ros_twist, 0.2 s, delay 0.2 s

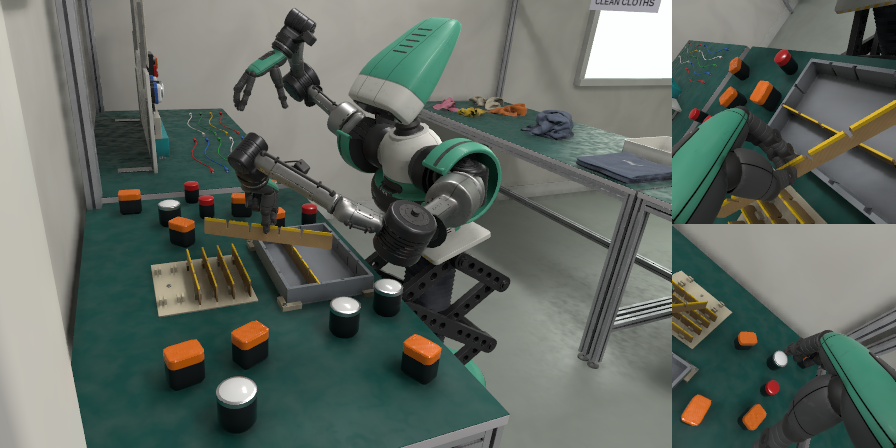R 424 -197 337, 0 0 -100, 100 0 0, 96, tips 15 -12 123, 21 106 124, 4 106 125, -13 107 122, -28 104 102. L 508 67 122, 1 0 -100, 54 84 0, 0, tips 15 -40 124, 23 -53 126, 6 -54 125, -10 -42 56, -22 -42 51. Camera 864 1050 590, -43 -81 -40, -89 45 5

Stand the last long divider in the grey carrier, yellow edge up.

right_twist: {linear: {x: 0.000, y: 0.000, z: 0.000}, angular: {x: 0.00, y: 0.00, z: 0.00}}
right_gripper: {position: 0.096}
right_thumb: {thumb_x: 0.000, thumb_y: 0.000, thumb_z: 0.000}
right_index: {index_x: 0.000, index_y: 0.000, index_z: 0.000}
right_middle: {middle_x: 0.000, middle_y: 0.000, middle_z: 0.000}
right_ring: {ring_x: 0.000, ring_y: 0.000, ring_z: 0.000}
right_little: {little_x: 0.000, little_y: 0.000, little_z: 0.000}
left_twist: {linear: {x: -0.156, y: 0.015, z: 0.001}, angular: {x: -0.01, y: 0.00, z: -1.37}}
left_gripper: {position: 0.000}
left_thumb: {thumb_x: 0.000, thumb_y: 0.000, thumb_z: 0.000}
left_index: {index_x: 0.000, index_y: 0.000, index_z: 0.000}
left_middle: {middle_x: 0.000, middle_y: 0.000, middle_z: 0.000}
left_ring: {ring_x: 0.000, ring_y: 0.000, ring_z: 0.000}
left_little: {little_x: 0.000, little_y: 0.000, little_z: 0.000}
